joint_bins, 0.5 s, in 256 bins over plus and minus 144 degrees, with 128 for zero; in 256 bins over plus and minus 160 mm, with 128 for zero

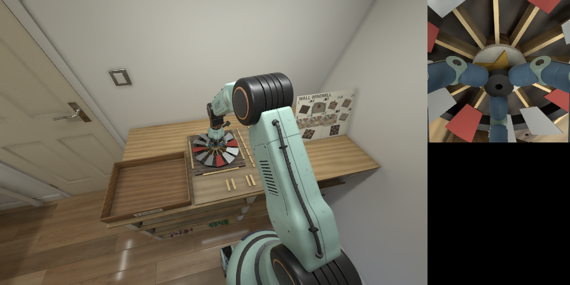R joints -7 44 87 0 44 -170, 563 73 909, 1 1 -100, -100 4 -1, 22, tips 0 -19 132, 17 9 132, -16 9 132. Torso joints 313. Base. Head -12 50. Camera 44 194 1561, 63 -13 -77, -21 -98 0

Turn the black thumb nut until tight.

128 128 128 128 128 169 11 128 128 128 126 127 127 129 127 128 128 128 128 128 128 128
